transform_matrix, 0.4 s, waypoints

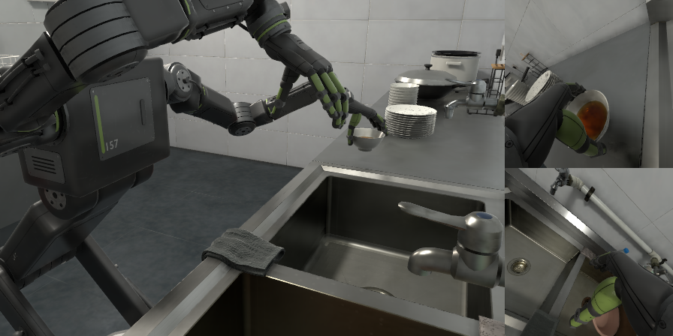R 475 50 1086, 0 0 -100, 100 0 0, 96, tips 15 -12 123, 21 106 124, 4 106 125, -13 107 122, -28 104 102. L 458 674 876, 12 10 -99, -76 -63 -16, 96, tips 15 5 123, 21 -115 119, 4 -114 122, -13 -112 120, -28 -105 101. Camera 702 -600 1248, -43 83 -35, 89 45 -1
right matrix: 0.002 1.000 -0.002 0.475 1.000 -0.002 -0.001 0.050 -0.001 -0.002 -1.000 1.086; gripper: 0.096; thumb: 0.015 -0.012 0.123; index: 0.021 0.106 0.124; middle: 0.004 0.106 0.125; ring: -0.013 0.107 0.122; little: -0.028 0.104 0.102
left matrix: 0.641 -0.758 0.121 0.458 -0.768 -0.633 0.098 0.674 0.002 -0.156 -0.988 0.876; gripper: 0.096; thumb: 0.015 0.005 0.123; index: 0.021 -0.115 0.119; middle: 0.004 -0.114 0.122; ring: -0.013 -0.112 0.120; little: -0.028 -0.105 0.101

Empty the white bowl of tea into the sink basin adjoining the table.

right matrix: 0.002 1.000 -0.001 0.475 1.000 -0.002 0.000 0.050 0.000 -0.001 -1.000 1.086
left matrix: 0.641 -0.758 0.121 0.460 -0.768 -0.633 0.099 0.671 0.002 -0.156 -0.988 0.878; gripper: 0.090; thumb: 0.010 -0.024 0.123; index: 0.021 -0.089 0.126; middle: 0.004 -0.094 0.125; ring: -0.010 -0.095 0.124
